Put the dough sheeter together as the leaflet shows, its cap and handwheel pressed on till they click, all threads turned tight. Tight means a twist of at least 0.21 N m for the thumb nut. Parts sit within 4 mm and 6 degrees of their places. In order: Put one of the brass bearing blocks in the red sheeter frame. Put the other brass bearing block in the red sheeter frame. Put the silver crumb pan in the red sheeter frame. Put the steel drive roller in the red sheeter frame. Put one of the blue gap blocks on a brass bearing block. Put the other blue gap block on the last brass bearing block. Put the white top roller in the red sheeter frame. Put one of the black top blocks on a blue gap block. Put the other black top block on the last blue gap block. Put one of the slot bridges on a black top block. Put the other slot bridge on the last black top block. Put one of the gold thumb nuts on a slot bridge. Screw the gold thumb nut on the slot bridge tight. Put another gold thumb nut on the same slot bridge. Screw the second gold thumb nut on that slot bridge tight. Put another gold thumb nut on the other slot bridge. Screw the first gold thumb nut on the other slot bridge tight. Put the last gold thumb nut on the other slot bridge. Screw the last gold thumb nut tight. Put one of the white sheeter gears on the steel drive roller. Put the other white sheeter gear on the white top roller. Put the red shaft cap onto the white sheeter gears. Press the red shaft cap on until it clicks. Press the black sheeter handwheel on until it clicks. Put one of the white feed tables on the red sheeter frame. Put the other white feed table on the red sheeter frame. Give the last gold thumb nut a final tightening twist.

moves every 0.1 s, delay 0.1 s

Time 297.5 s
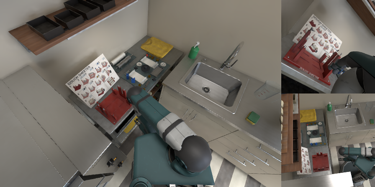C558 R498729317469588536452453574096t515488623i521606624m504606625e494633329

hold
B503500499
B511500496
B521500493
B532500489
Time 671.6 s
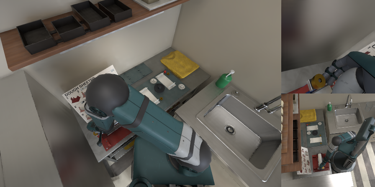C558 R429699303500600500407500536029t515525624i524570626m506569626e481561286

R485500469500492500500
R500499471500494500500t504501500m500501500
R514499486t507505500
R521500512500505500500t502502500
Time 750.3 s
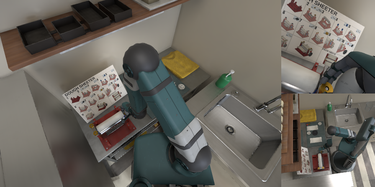C558 R473698333480598491458500591016t510531623i523558624m509565625e500560312

hold
hold
R501500501500500500500t516536483m496477489
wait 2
R502500501t515536482m500478490
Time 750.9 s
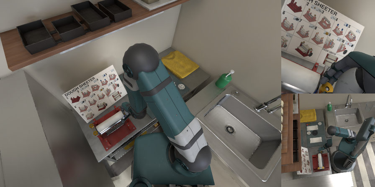C558 R472698333480598491457499590016t512530623i523558624m505565626e500560312

R500500500500500500500
hold
hold
Rt514536483i498485494m504480491
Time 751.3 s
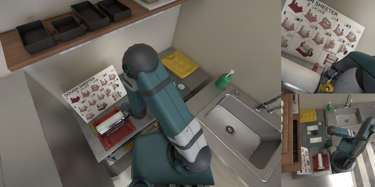C558 R472698332480598491456499590016t513531623i523558624m501564625e499560311

hold
Rt508521493i498492497m502488496
Rt500502500i499499500m498498500
Rt499498500i499502500m498501500
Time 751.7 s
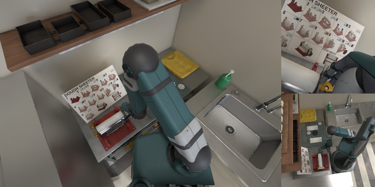C558 R472699333480598491457499590016t514531623i524559625m503565625e499560311

Rt501497500i500504500m498503500
Rt502492500i500511500m500508500
Rt502492500i500511500m502509499
Rt502495500m505509499
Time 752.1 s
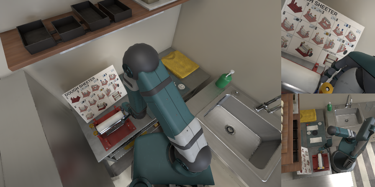C558 R472698333480598491457499590026t513526624i524564625m500569626e500560311

Rt501499500m504503499
R501497501m503497500
R503492501500501500500
R504487501499502500500t500503500m501501500
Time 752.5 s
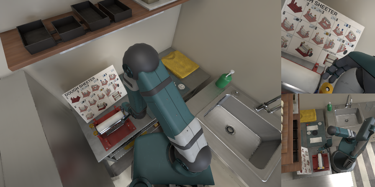C558 R472698333480598491457499590037t515521624i524572625m505575625e500559311

R502481501t500500501i500501500m501500500
R501482501
R500490500t500498500
hold
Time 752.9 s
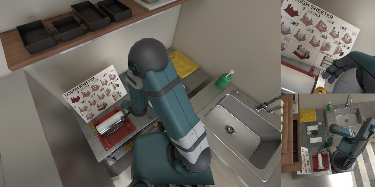C558 R473691334480598491459500591037t515522625i524572625m506574625e505553307

hold
hold
R505501522501504499500
R510501544501507498500
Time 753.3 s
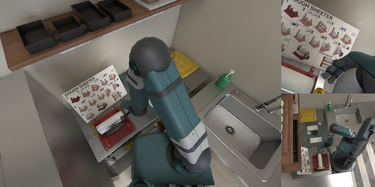C558 R473690333480598491459500591038t515521624i524573625m507573625e505552306

R512501554501508498500
R512501554502507498500
R513501553502506498500
R515501552501506497500
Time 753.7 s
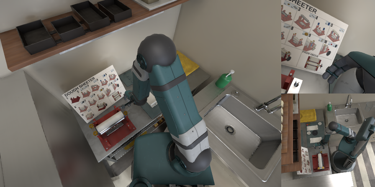C558 R477691354482598494468500595038t515521624i524573625m507573625e510555313

R518501553501506498500
R521502552501506498500
R524501550501506498500
R526501548501505498500
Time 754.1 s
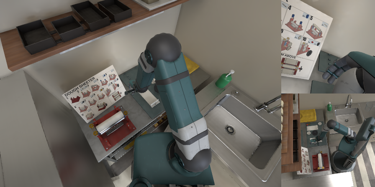C558 R484692377485599496477500597038t515521624i524573625m507573625e516559321

R529501547501505498500
R531501546501506498500
R533501544501506498500
R534501543501505498500
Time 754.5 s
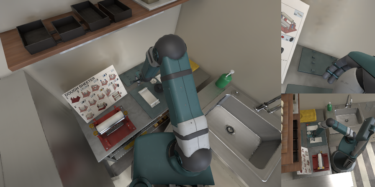C558 R495692397488599498486500599038t515521624i524573625m507573625e523564328

R535501542501505498500
R537502542501505498500
R538502539501505498500
R540501537501505498500
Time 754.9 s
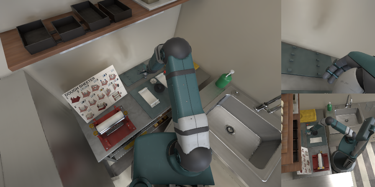C558 R510693416491600500493500600038t515521624i524573625m507573625e530571335

R543500535501505498500
R544501534500505498500
R545501531500505498500
R547501529500505498500
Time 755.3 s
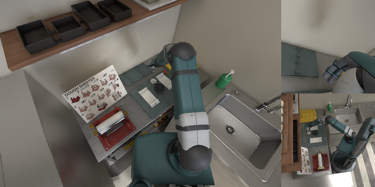C558 R527694432494600500501500600038t515521624i524573625m507573625e538580340

R547501528501505498500
R547501528501505498500
R547501527500505498500
R547501527500504498500
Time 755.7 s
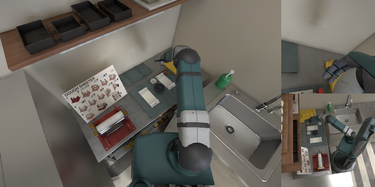C558 R547694444497600500509500600038t515521624i524573625m507573625e547590344

R547502528500504498500
R544502526500504498500
R528500516
R510499506
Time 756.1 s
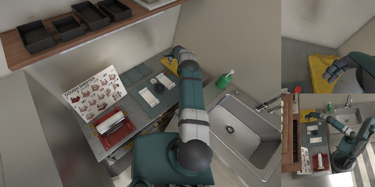C558 R567695456499600499515501599038t515521624i524573625m507573625e555608346

hold
hold
hold
R501504500e500503500
